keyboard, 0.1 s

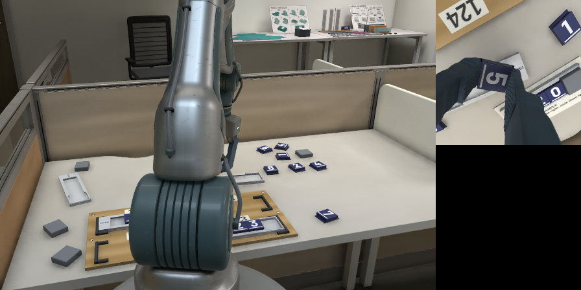R -17 459 993, -12 99 7, -86 -14 48, 35. Base. Camera 532, 0 38 93, 100 0 0

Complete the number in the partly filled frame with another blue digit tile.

> a15 s21 e6 x8
